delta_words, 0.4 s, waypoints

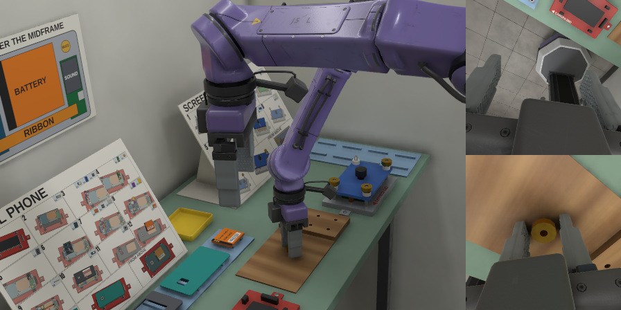R 73 783 1156, 0 100 0, -24 0 97, 38. L -24 408 777, 0 100 0, 21 0 98, 94. Base. Camera 803, -3 43 90, 100 7 0

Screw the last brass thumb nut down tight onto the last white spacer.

R down 1 close 38 L right 0 B500500500
